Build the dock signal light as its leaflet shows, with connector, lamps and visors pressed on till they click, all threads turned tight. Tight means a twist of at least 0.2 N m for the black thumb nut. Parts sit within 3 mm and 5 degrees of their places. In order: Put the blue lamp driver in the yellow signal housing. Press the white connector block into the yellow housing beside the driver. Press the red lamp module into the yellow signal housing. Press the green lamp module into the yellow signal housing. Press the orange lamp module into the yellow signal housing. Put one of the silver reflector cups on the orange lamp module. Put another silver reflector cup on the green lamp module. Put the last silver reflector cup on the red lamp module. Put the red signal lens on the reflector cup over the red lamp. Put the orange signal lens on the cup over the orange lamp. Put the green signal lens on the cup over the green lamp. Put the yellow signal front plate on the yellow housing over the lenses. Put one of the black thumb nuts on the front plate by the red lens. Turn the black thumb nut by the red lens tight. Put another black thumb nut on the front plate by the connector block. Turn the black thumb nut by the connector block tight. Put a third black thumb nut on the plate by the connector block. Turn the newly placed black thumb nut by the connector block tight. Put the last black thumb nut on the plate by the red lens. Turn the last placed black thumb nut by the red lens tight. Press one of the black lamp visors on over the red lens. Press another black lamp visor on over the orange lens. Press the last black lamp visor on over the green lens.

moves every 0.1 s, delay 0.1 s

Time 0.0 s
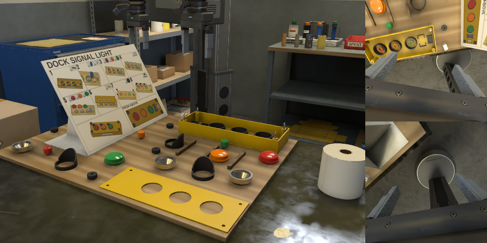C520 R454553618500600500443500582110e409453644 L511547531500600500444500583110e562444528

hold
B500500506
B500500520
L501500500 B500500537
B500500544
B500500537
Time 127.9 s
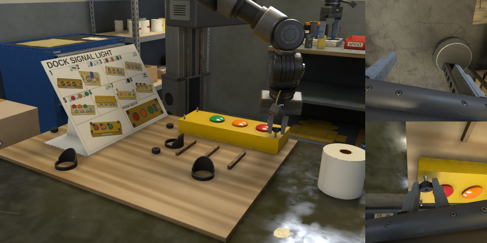C520 R568597489506594533402500519023e517497490 L663548651500600500425500434110e660444701

R499492497
R500484498
R500480499
R500486501500500500490
hold
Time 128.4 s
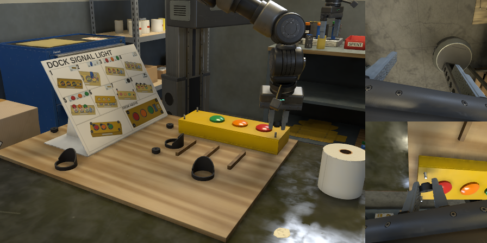C520 R568592488506594533402500519023e514493489 L663547650500600500425500434110e660444701

hold
hold
hold
hold
hold
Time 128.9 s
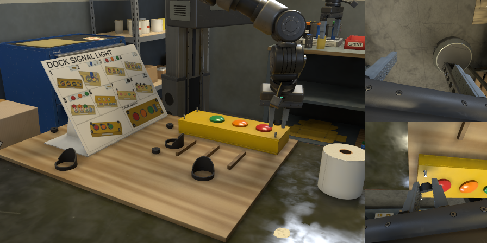C520 R568592488506594533402500519023e515493489 L663547650500600500425500434110e660444701

hold
hold
R494503499504506499500
R487507497508514498500
R480511493513523495500
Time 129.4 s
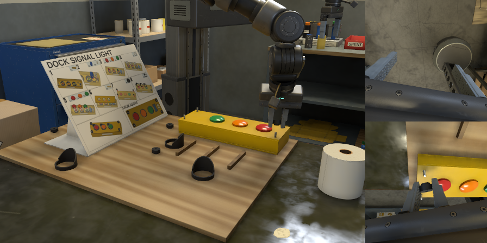C520 R566592488510593537404500526023e511495488 L664548650500600500425500434110e660444701

R480514489516529493500
R486515484518533490500
R494515479518534488500
R504517474515532487500
R510519473512528488500
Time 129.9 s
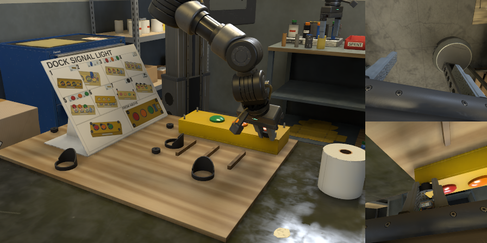C520 R561600480545576546429500570023e490510487 L663547650500600500425500434110e660444701

R511522479507520491500
R507523488504511495500
R504521496
R502516499500501499500
R501509501
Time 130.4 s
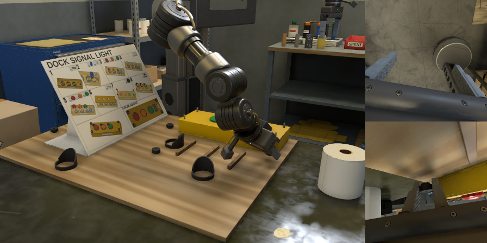C520 R564609474560568542443499582023e492522491 L663547650500600500425500434110e660444701

hold
hold
hold
hold
R500500500500500500513
hold
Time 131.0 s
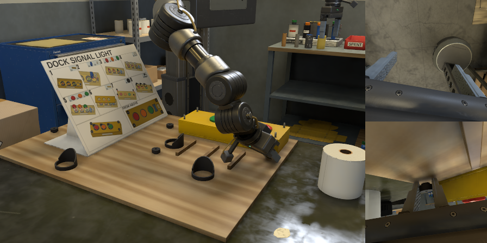C520 R564610474560568541443500582023e492522491 L663547650500600500425500434110e660444701

hold
hold
hold
hold
hold
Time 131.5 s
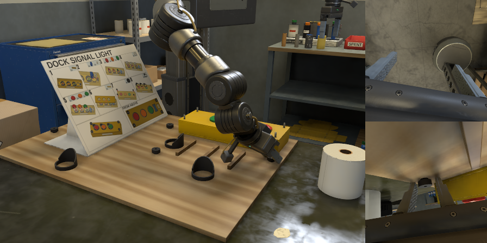C520 R564610474560568541443500582036e492522491 L663547650500600500425500434110e660444701

R500487500
R500474500499500501500
R500463499496500506500
R500465500492500512510
R500475500485500522500
R498489500480500530500
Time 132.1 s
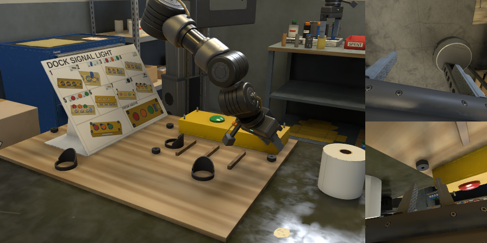C520 R564598474553577536444500583045e487509487 L663547650500600500425500434110e660444701

R498496500477500534500
R497497499477500534500
R497496498480500528500
R498497498485500521500
R498498499492500512500
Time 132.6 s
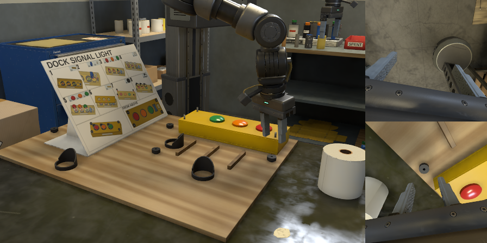C520 R562595473507600505444500583046e507498487 L663548650500600500425500434110e660444701

hold
hold
hold
hold
R501513500
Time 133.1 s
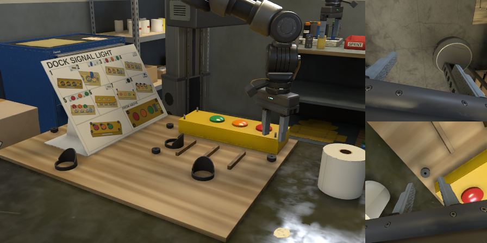C520 R562595473500600500444500583046e510497488 L663547650500600500425500434110e660444701

R501525500
R500535499
R500535499
R499530500
R499521500499499500500
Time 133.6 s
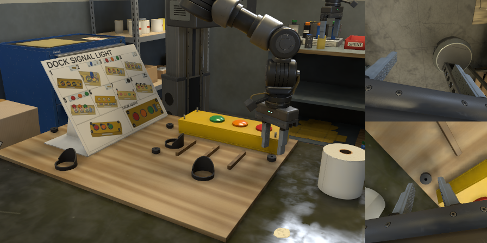C520 R562608473500600501444499583046e514507491 L663547650500600500425500434110e660444701

R500510500
hold
hold
R500500499500500500470
hold
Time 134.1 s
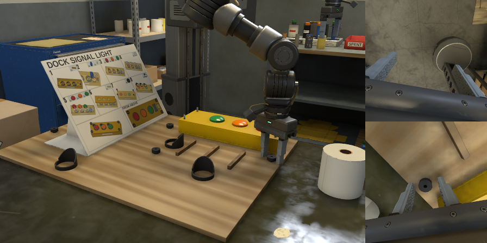C520 R562612473500600500443500582046e515508491 L663547650500600500425500434110e660444701

hold
hold
hold
hold
hold
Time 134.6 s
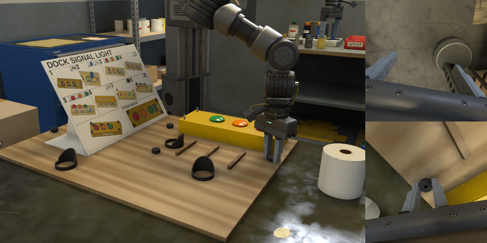C520 R562612473500600500443500582023e515508491 L663547650500600500425500434110e660444701

hold
R500499500500500500490
hold
R499499500
R499499500
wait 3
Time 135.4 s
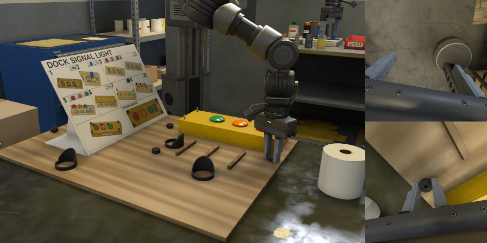C520 R562611473500600500443500582023e514508491 L663547650500600500425500434110e660444701

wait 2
R500488500
R500474501500499500500
R502459505500492500500
R504454511500484500500
R507461519500473500500
R508472524501464500500
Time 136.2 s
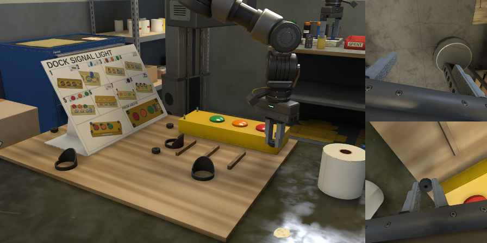C520 R563596475500600499433501574023e511496488 L663547650500600500425500434110e660444701

R509484526501460501500
R509489524501463501500
R507492519500471500500
R505494514500479500500
R502497507500488500500
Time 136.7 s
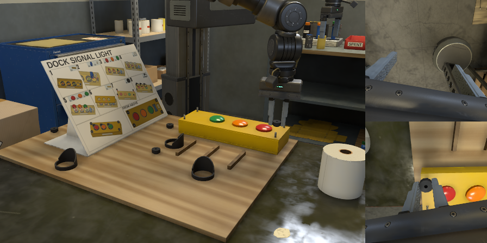C520 R567589486500600500403500525023e514490488 L663548650500600500425500434110e660444701

R501499503
hold
hold
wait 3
R500501500
hold
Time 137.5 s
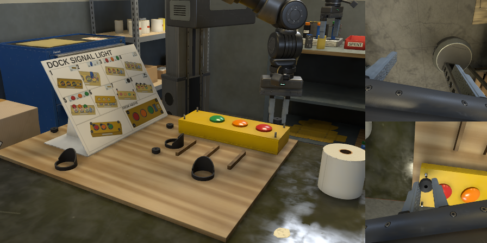C520 R568588487500600500402500518023e515490488 L663547650500600500425500434110e660444701

hold
hold
R499504501
R499508501
R500512501
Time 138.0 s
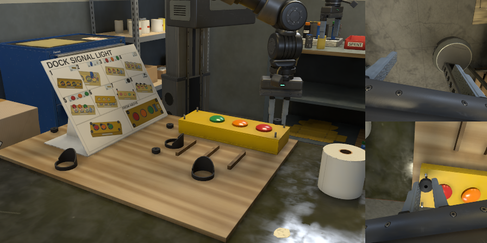C520 R567590488500600500402500519023e515491489 L663547650500600500425500434110e660444701

R501512500
R500513500
R499513500
R500513501
R500513500
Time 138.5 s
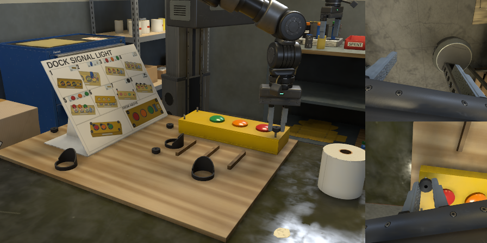C520 R567595488500600500402500519023e516494489 L663547650500600500425500434110e660444701

R500513500
hold
hold
hold
hold
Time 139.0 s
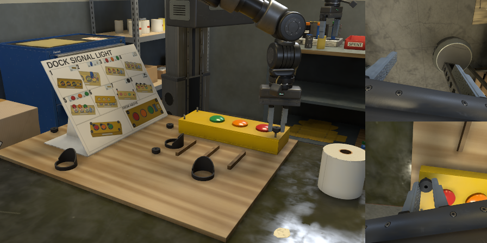C520 R568596488499600499402500519023e516495489 L663547651500600500425500434110e660444701

R499505500
R499497500
R500489500
R500483500
R500486501
hold
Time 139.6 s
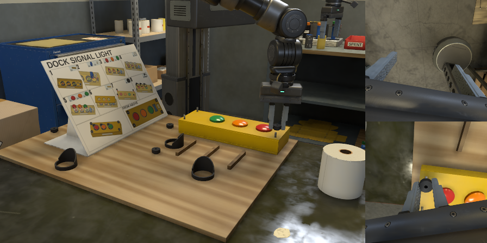C520 R568592488500600500402500518023e515492489 L663547650500600500425500434110e660444701

hold
hold
hold
hold
R499504501504500499500
